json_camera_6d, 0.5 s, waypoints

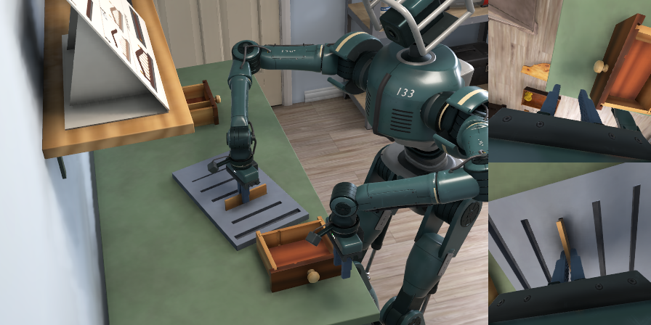R 0 102 1989, 6 81 59, -51 -48 71, 6. L 234 250 1622, 5 81 59, -28 -55 79, 36. Base. Camera 1281, -6 -81 -58
{"right": {"position": [0.000, 0.102, 1.989], "rotation": [-0.859, 0.342, -0.381, -0.508, -0.481, 0.715], "gripper": 0.006}, "left": {"position": [0.234, 0.250, 1.622], "rotation": [-0.959, 0.204, -0.194, -0.277, -0.552, 0.787], "gripper": 0.036}, "base": [0.000, 0.000, 0.000]}

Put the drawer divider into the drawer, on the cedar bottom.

{"right": {"position": [-0.001, 0.085, 1.977], "rotation": [-0.859, 0.342, -0.381, -0.508, -0.481, 0.715], "gripper": 0.000}, "left": {"position": [0.234, 0.250, 1.622], "rotation": [-0.959, 0.204, -0.194, -0.277, -0.552, 0.787], "gripper": 0.036}, "base": [0.000, 0.000, 0.000]}
